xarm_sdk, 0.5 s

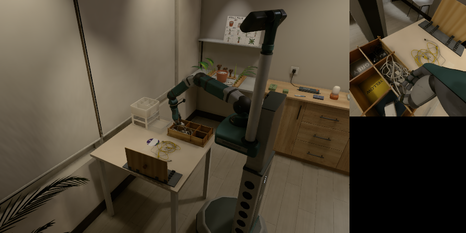R 606 -150 125, -7 -55 -83, -30 81 -51, 21, tips 15 29 124, 24 65 125, 6 65 125. Base. Camera -329 1239 1151, 50 -70 -51, -82 -58 0
arm.set_servo_cartesian([606.3, -150.1, 125.3, -148.6, -12.6, -167.3])
arm.set_gripper_position(184)
arm.move_thumb(15.4, 28.8, 124.4)
arm.move_index(23.8, 64.6, 125.2)
arm.move_middle(6.4, 64.6, 124.8)
base.move(0.0, 0.0, 0.0)

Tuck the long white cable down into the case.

arm.set_servo_cartesian([606.6, -156.9, 104.2, -149.2, -12.5, -165.6])
arm.set_gripper_position(187)
arm.move_thumb(15.1, 28.9, 123.7)
arm.move_index(23.3, 64.3, 124.9)
arm.move_middle(6.4, 65.0, 124.5)
base.move(0.1, 0.0, 0.0)
